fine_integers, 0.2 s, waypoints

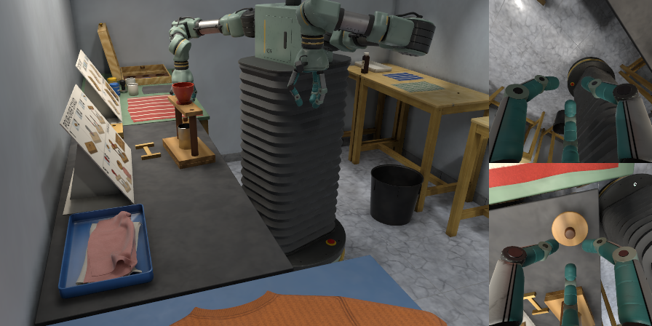R 350 -310 97, 0 0 -100, -50 87 0, 38, tips 0 -27 147, 23 13 146, -23 14 146. L 337 413 270, 0 0 -100, 81 -58 0, 36, tips 0 26 147, 23 -14 147, -22 -13 147. Base. Camera 1172 1219 607, -54 -73 -42, -80 60 -1
35008,-30990,9654,8133,-30333,-50,3796,0,-2718,14669,2346,1331,14639,-2312,1350,14618,33710,41347,27000,27931,14380,5,3628,0,2591,14693,2267,-1350,14654,-2248,-1331,14686,0,0,0

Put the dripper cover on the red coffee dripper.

34592,-31819,7575,8142,-30342,-10,3835,0,-2713,14604,2371,1356,14649,-2341,1371,14629,33731,41342,26993,27944,14385,-10,3617,0,2591,14698,2255,-1351,14659,-2237,-1332,14691,7,-1,-1
